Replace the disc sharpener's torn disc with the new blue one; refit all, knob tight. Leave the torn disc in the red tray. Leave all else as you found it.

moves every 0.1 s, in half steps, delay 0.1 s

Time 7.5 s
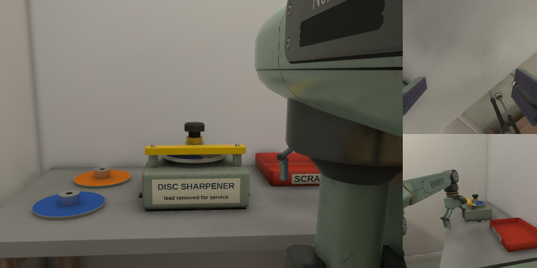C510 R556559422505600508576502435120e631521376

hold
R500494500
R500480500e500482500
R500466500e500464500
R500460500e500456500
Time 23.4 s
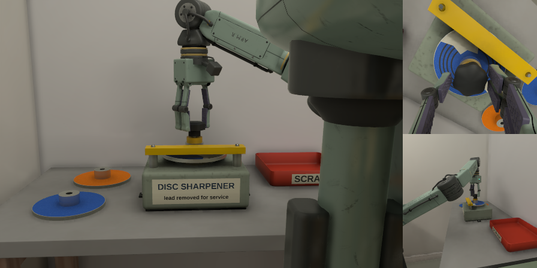C510 R494531458500600500421500438057e565511419

R500500500500588500500
R501500498500608500500
R501500498500612500500
R500500500502614501500
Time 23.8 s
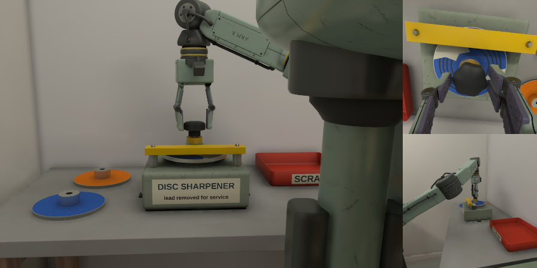C510 R494531458500600500400500505057e565508417

R500500500500614500500
R500500500500614500500e502474485
R500500500500614500500
R500498500500614500500
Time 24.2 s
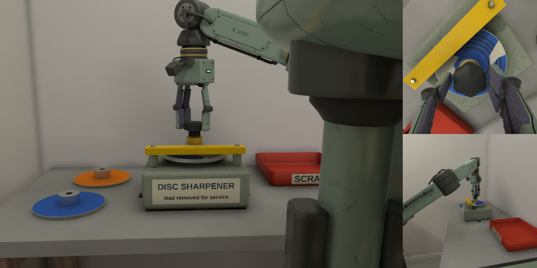C510 R494531458501600500437500578057e566503414

R500500500500612500500e501498498
R500500500502612501500
R500502500500612500500e501506503
R500498500500614500500
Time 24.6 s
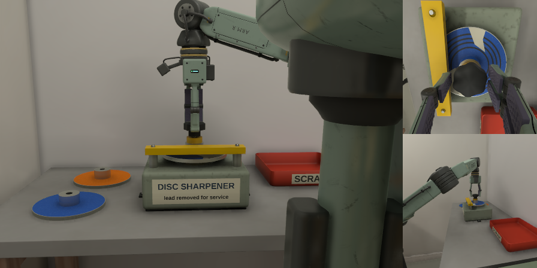C510 R495531458501600500514500599057e566502413

R499500502500614500500e499504502
R500500500500612500500e501504503
R500502500500614500500
R500500500500612500500e501500498
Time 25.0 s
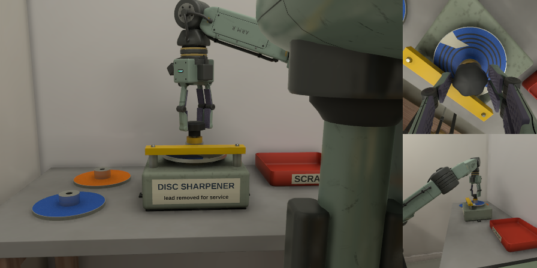C510 R494531458500600500583500556057e566502413

R500498500500612500500
R500500500500610500500e502502501
R500500500500612500500e502504504
R500500500500614500500
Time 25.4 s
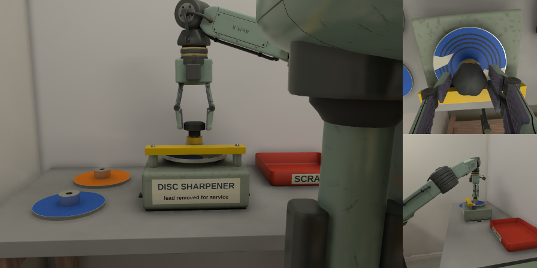C510 R494531458500600500597500476057e566502414

R500500500500612500500e500502500
R500500500500612500500e501506503
R500502500500612500500e501508505
R500500500500610500500
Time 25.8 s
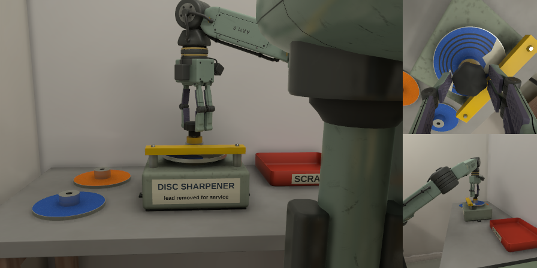C510 R494531458500600500547500412057e566503414

R500500500500602500500
R500498500500566500500
R502498501500524500500
R502500501
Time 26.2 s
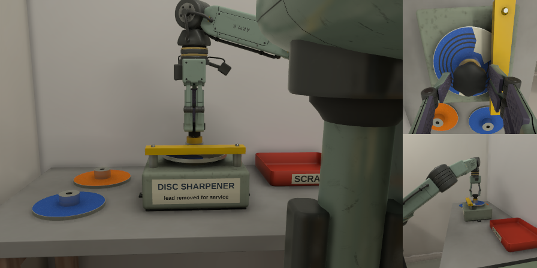C510 R494531458500600500499500400057e567500412

hold
R498500499500498500488
hold
R500500500500500500500
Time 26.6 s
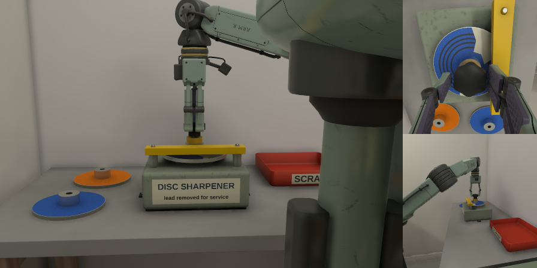C510 R494531458500600500500500400051e566500412

hold
R500500500500492500500
R500500500500454500500
R500500500500412500500
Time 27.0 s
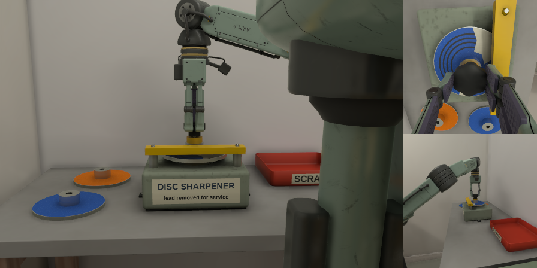C510 R494531458500600500514500401047e566501413

R500500500500394500500
R500500500500388500500
R500500500500388500500e495526516
R500500500500386500500
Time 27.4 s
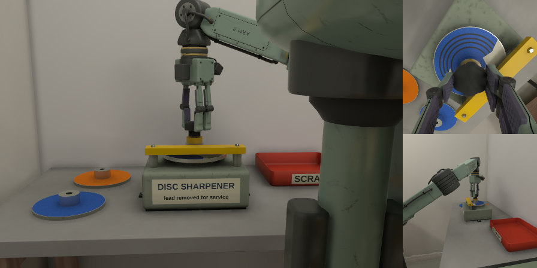C510 R494531458500600500575500434047e566504415

R500500500500390500500
R502500501500386500500
R502500501500388500500
R502500501500388500500
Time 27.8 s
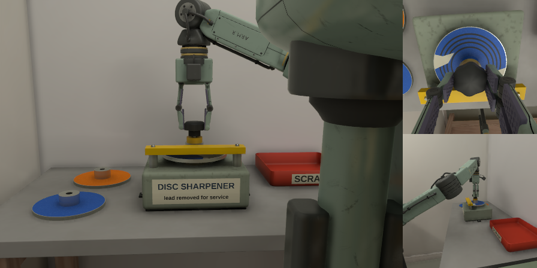C510 R494531458500600500598500520047e565510418

R500500500500386500500e498506503
R500500500500386500500
R502500501500390500500e501498498
R502500501500390500500
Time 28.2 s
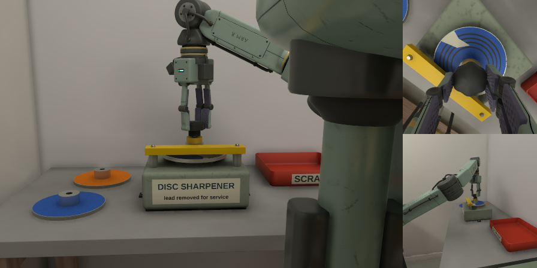C510 R494531458500600500551500586047e564511418

R500500500500388500500e501498498
R499500502500388500500e501496498
R499500502500386500500
R499500502500386500500e501500498
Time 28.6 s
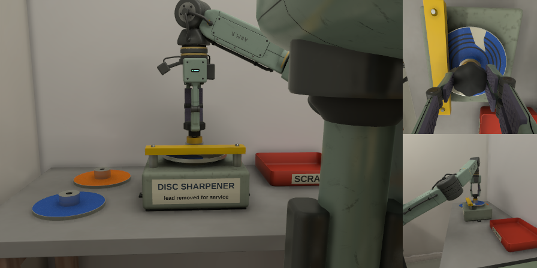C510 R495531458501600500470500595047e564511419

R500500500500388500500
R500500500500388500500e501498498
R500500500500386500500
R500500500500386500500e503498499
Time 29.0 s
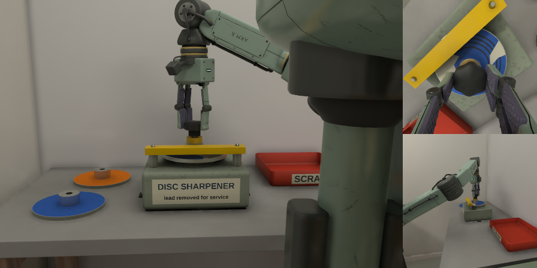C510 R495531458500600501410500543047e565511418

R500500500500386500500e503498499
R500500500499386502500e503498499
R500500500500388500500
R500500500500396500509e500500500
